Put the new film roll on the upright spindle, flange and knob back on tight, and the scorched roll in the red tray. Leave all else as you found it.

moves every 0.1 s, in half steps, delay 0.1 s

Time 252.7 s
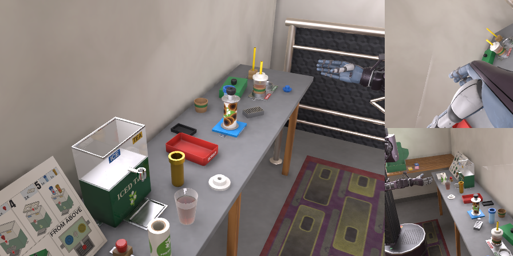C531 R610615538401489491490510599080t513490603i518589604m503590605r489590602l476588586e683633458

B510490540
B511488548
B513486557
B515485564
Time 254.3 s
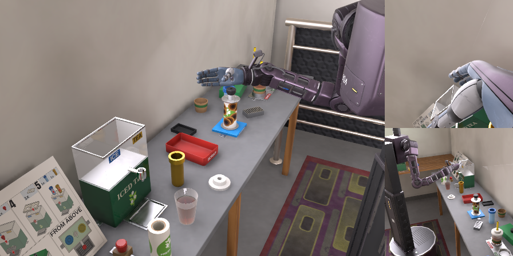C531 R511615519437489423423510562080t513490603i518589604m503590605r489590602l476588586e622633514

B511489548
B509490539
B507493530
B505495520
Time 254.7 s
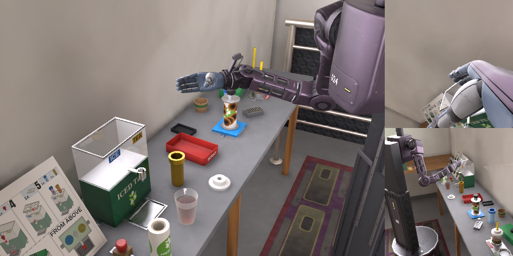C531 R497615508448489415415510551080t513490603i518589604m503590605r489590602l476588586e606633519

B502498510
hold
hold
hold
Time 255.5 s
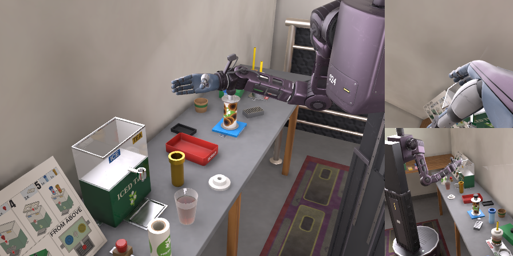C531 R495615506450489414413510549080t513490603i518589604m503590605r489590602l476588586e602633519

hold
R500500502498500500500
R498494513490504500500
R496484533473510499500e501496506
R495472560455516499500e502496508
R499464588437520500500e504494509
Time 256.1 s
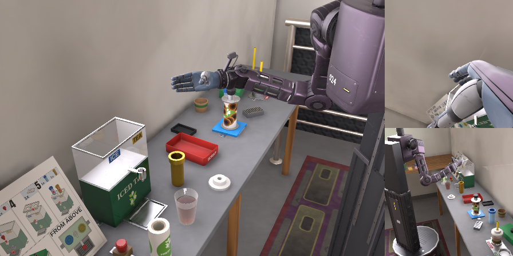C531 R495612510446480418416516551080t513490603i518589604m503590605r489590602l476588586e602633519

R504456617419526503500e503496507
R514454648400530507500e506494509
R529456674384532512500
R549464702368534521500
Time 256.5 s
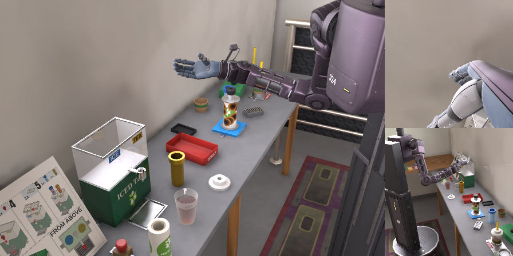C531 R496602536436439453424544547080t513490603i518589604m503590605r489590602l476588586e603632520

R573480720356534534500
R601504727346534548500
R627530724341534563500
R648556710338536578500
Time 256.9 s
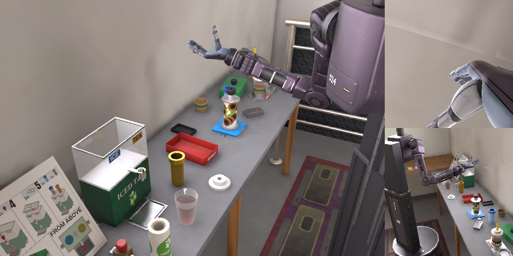C531 R512598582454421540417555512080t513490603i518589604m503590605r489590602l476588586e604631521

R660582683339536594500
R663600650344538608500
R653612609351540616500
R638612571359540623500
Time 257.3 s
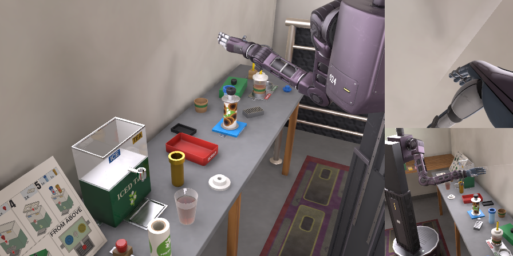C531 R545616619504491600400497503080t513490603i518589604m503590605r489590602l476588586e607630522

R611604536367540625500
R583588510377540622500e512490512
R551570490384536614500e515486515
R526546477393530600500e516482521
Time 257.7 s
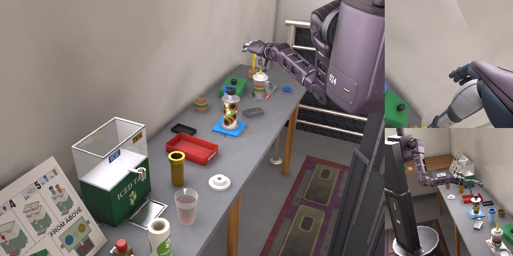C531 R565638624497575566435448555080t513490603i518589604m503590605r489590602l476588586e610629523

R505528464399524589500e512480522
R490510461410518572500e511480524
R482496459420512560500e511478524
R483490463434508547500e508480523
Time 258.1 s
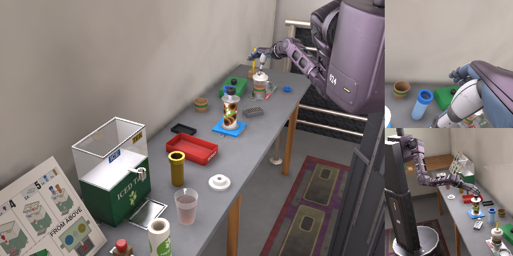C531 R565644616454588513472472592080t513490603i518589604m503590605r489590602l476588586e612626527

R486488468450504534500e508482519
R489490476463502521500
R493494483478500512500
hold
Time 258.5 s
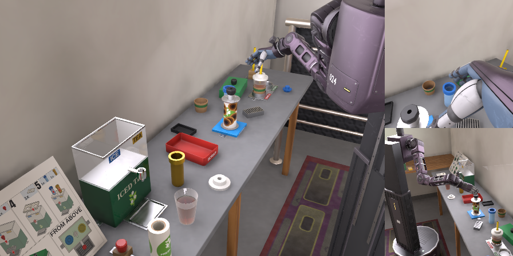C531 R562641610436575487478498598080t513490603i518589604m503590605r489590602l476588586e614623529

hold
R498500498500500500500
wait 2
R500506498
R500518498e501514504
R498536498e501532504
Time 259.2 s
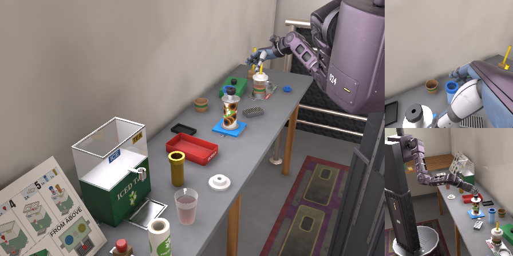C531 R561641610434574485478500598080t513490603i518589604m503590605r489590602l476588586e614623530

R498548498e501544506
R498544498e503544506
R500532498e503532504
R499516496
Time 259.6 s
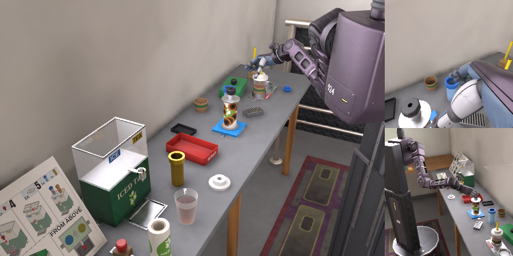C531 R561649610434574485478500598080t513490603i518589604m503590605r489590602l476588586e614630530

hold
hold
R498502498
hold
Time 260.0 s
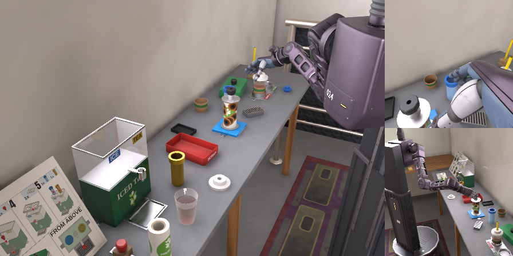C531 R561650609434574485478500598080t513490603i518589604m503590605r489590602l476588586e614633530

hold
Rm500498500
Ri498500500m500483498r500489501l500497502
Ri496500500m500460486r500467495l501480506
Ri496500500m501453466r501449473l505453495
Ri497500500m502467462r502457459l506449471
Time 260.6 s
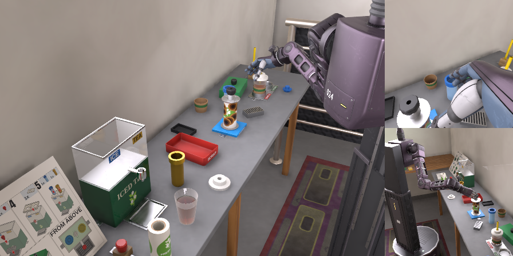C531 R561650610434574485478500598077t513490603i516589604m503569602r489575603l477581589e614632530

Rm502487473r502480461l504469461
Rr501495482l501492473
Rm500500496l500501488
Rt500502501i500498501r500500497l500501495
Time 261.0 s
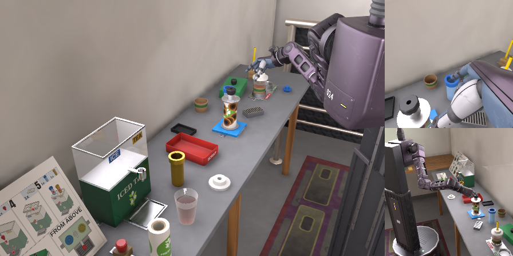C531 R561650610434574485478500598060t513489603i513589604m505537564r492534559l482532555e614633530

R491502496501500494500t500512501i500489501r500501496
R482504493503500485500
R469506490505500475500t500512500i500489500
R459508486508500468500t500507501i500493501m500500499r500500499l500500499
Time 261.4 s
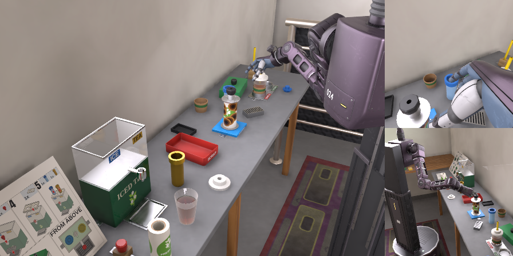C531 R560651609438577486478500598046t513499605i513579605m505537563r492534556l482533550e614632530

R450510483509500464500t500501500i500498500m500499500
R446512482509500464500t500509500i500491500m500500499
R446512482509500462500t501522497i501479497m500500498r500500498l501500498
R448514484509500462500t500499500i500502500m500500499r500500499l501500500
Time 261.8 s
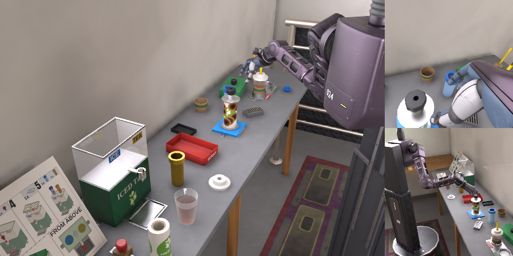C531 R552653607457590490478500598036t513506605i513572606m505536562r492534555l482533549e611632532

R452514485507500462500m500500501r500500501l500500501e472480532
R459516486507500464500t499488500e481470538
R469514488507500464500e488462543
R476516490508498466500e488458543
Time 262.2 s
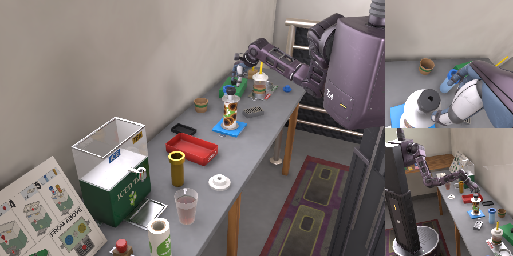C531 R543656604481598495478500598035t513507605i513573606m505537562r492534555l482533550e606629538

R480520494507498472500e489460539
R485526495503500485500e493466528
R491532496501500494500e497482515
R497536496e496496503
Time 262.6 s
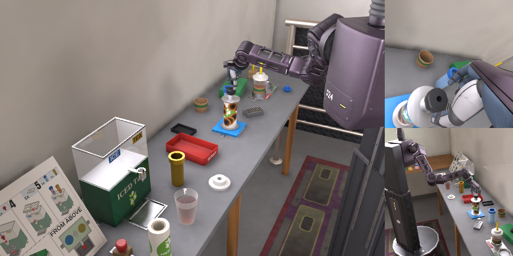C531 R540660603500600500478500597037t512505604i513574606m505537562r492534555l482533550e604622545

R499530496e498504498
R500516498
hold
hold
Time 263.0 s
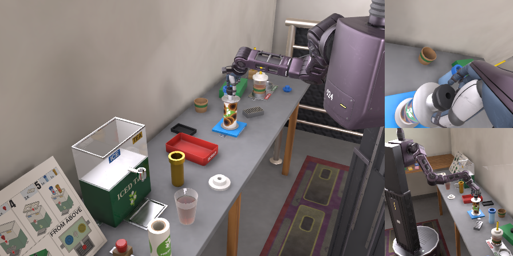C531 R540665603500600500478500597037t512505604i513574606m505537562r492534555l482533550e604622545

hold
hold
R499502496
hold
R497502496
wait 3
Rt500507500i500496500
hold
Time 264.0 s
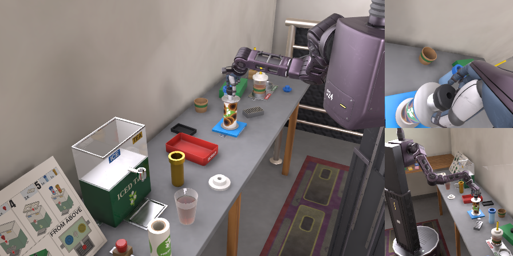C531 R540665603500600500478500597037t512505604i513574606m505537562r492534555l482533550e604622545

Ri500496500
Rt500504500i500496500
Rt500503500i500496500
Rt500503500i500495500
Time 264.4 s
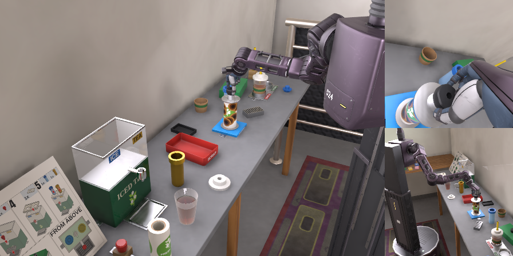C531 R540665603500600500478500597027t512513604i513568606m505537562r492534555l482533550e604622545

Rt500499500i500495500
Ri500495500
Rt500502500i500498500
Rt501519497i501482496m500500499r500500499l501500499
Rt503533490i504469488m500500497r500500497l501500498
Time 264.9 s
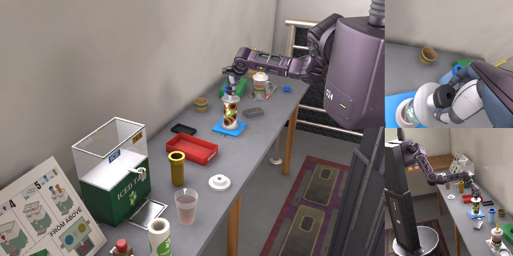C531 R540665603500600500478500597024t513513604i513564606m505537562r492534555l482533550e604622545

Rt504540484i506462482
R499500496502488500500m500500497l500500498
R499500496500452500500t503540483i507461481m500500497r500500498l500500498
R497502496500414500500t502539483r500500498
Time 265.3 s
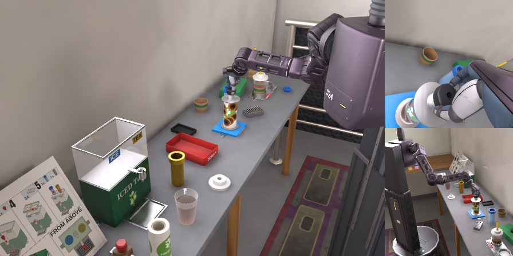C531 R540665603500600500473500596020t515517604i512562605m505537559r492534553l482533547e604622545

R500502498500396500500t500538484m500500497r500500498l501500498
R502502500500390500500
R502500502500394500500t494535485m500500498r500500498l500500498
R500500502500398500500t491534485m500500498r500500498
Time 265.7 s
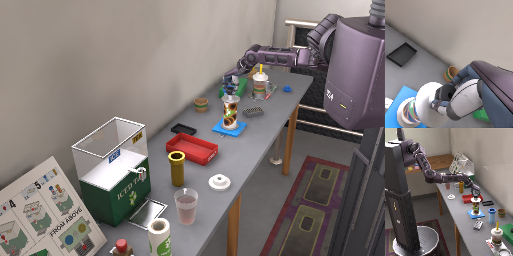C531 R540665602501600499418501558016t523520604i512562605m505537555r492534551l483533545e611613549

R500500502500396502500
R498502502500398502500
R497500505500430502500t493535484m500501499r500501499l500501499
R497500505500468502500
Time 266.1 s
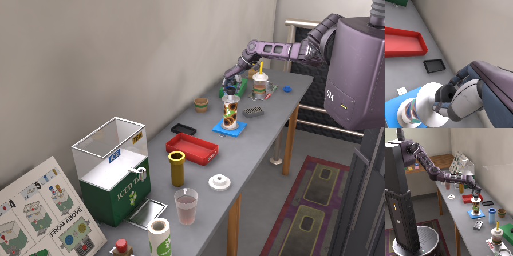C531 R540665602501600500400501495017t518519604i513561605m505537554r492534549l482533544e602609553

hold
hold
Rt495536484i505461481r499501499l500501499
R498502500500500500500
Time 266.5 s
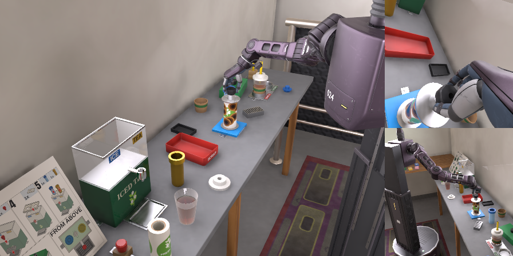C531 R540665602500600500401500488018t516519604i514561605m505538553r492534548l482534543e598609554

hold
hold
hold
Rt500532488i503464484r500501500
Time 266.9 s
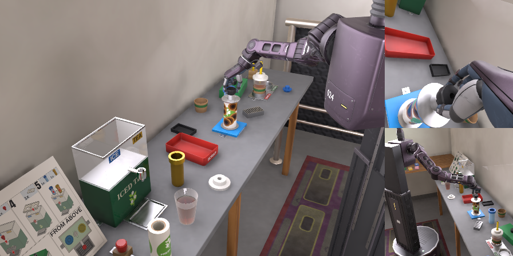C531 R540665601500600499401500488018t511519604i515561605m505538553r491535547l482535543e599609554

R493502507t500515496i501482495
R494500509t501500500i500501500r500499500
Rt500499499i499503500r500499500
Rt499498499i499505500
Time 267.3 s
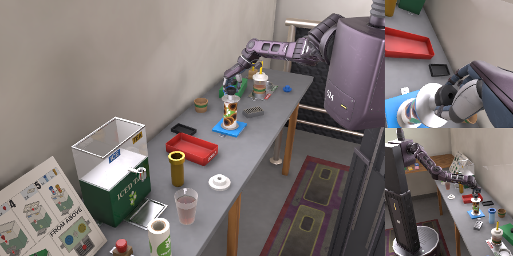C531 R540665602500600500401500488022t513516604i516562605m505538553r491535547l482535543e598609554

Rt498493499i499507500m500499503r500500502l500499501
R498500498t498494500i498508500m500499506r500499505l500498504
Rt500497501i498504500m500499506r500499504l500499503
Rt500501501i498497500m500500505
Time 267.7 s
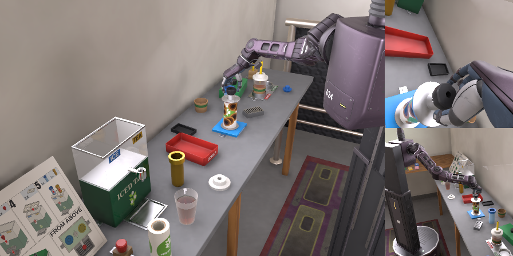C531 R540665603500600500401500488032t512509604i514571605m505537557r491534550l481534545e598608554

R504498497m500500504r500500502l501499504
R511492496t501502500
R521492484i500499500r500500502
R530496468r500500502
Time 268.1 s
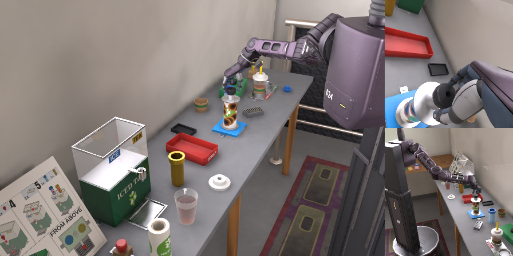C531 R541664603500600500401500488029t512511604i512569605m505537562r491534553l482532549e599608554

R543500469
R552500486i501495500r500500502
R549502513r500500501
R538502538i500492500
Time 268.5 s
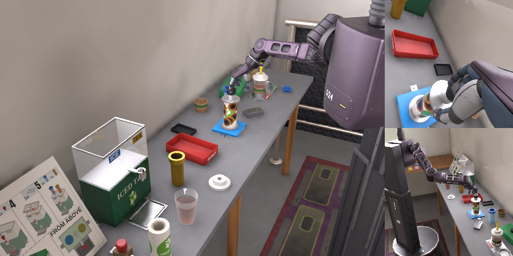C531 R549663598500600500401500488030t513512604i514572605m505537562r492534555l482532550e609609551

R512502551i499493500
R482502552
R458502535i498501500
R445500513i497504500
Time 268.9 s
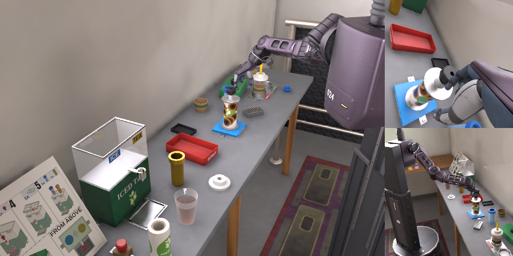C531 R551663607500600499401499488023t513512604i514559605m505537562r492534555l482532550e603607554

R448502484i498509500
R455502458i499513501
R482502440i499515501
R513500432i500506500e570508482
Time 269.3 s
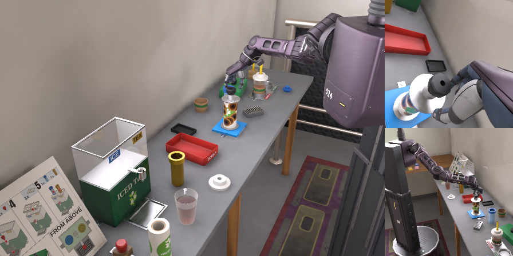C531 R542664606500600499401500489028t513512604i511569605m505537562r492534555l482532550e597607555

R540498456i501501500
R552500486i501498500
R546504518500500500500i501495500
R534504538i501493500
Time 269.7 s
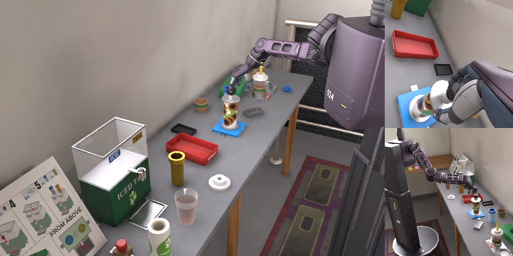C531 R549663598500600500401500488031t513512604i513575605m505537562r492534555l482532550e609609551

R510504551i499491500
R482504556i497494500
R457502539i498500500
R443500513i497505500
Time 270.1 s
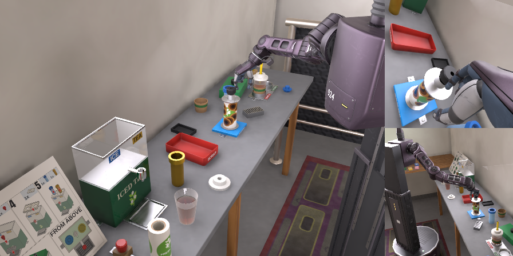C531 R551663607499600500401499488024t513511604i514560605m505537562r492534555l482532550e603607554

R446500484i497509501
R457502457i498513501
R482502440i499512501
R514500436i501504500
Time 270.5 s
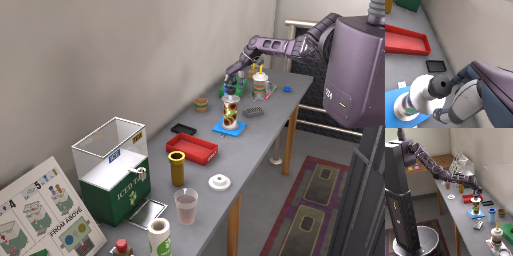C531 R542663605500600500401500489029t513512604i511570605m505537562r492534555l482532550e598607555

R539498458
R552500486i501497500
R546502516i501495500
R534504538i500493500
